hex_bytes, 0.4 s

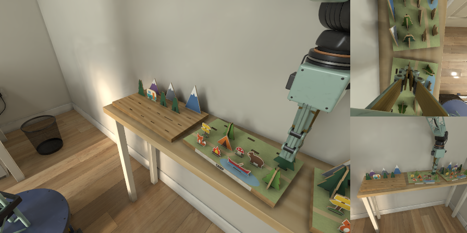R 312 340 355, 0 100 0, -75 0 -66, 3. Camera 1184, 0 54 84, 100 0 0

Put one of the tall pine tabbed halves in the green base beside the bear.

8087FA8A9800800800FFF
